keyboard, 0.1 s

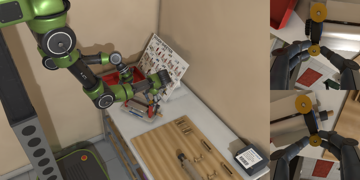R 90 1072 1031, 1 100 0, 74 -1 -67, 16, tips 0 -19 144, 12 14 145, -12 15 145. L -57 1071 1123, -2 100 1, 85 2 -52, 17, tips 0 18 145, 12 -15 146, -12 -17 145. Base. Camera 1223, 0 69 73, 100 0 0

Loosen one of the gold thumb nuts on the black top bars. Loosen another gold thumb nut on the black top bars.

R> q3 x14 thumb 0 -6 2 index 0 2 1 middle 0 4 1 L> d1 r1 q3 x15 thumb 0 7 3 index 0 -4 1 middle 0 -3 1
